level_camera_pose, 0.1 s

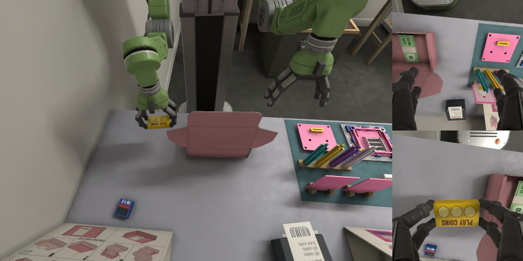R -136 530 388, -1 100 -1, 100 1 7, 70, tips 18 -45 147, 18 42 147, -18 42 147, -18 -44 147. L 285 422 385, 0 98 -17, 100 0 -2, 126, tips 18 74 147, 18 -74 147, -18 -74 146, -18 74 147. Base. Camera 661, -1 84 55, 100 1 0
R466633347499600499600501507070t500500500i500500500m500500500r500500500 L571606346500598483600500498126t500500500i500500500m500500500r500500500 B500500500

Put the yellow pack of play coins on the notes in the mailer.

R480633347500600500600500504055t500507500i500484498m500484498r500519498 Li500501500r500499500
